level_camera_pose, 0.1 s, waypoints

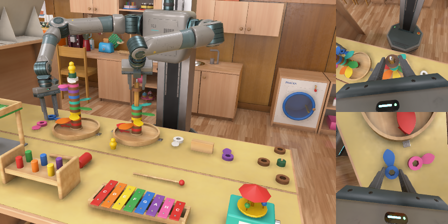R -606 623 1443, 11 99 -9, -64 0 -77, 48. L -127 385 1278, -7 78 62, 99 0 11, 49. Base. Camera 639, 2 37 93, 100 -4 0
R348656611511599491436500423048 L468596570493578562599500511049 B500500500

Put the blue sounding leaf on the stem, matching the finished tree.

R349653611511599491437500423039 L468611570493579561599500511039
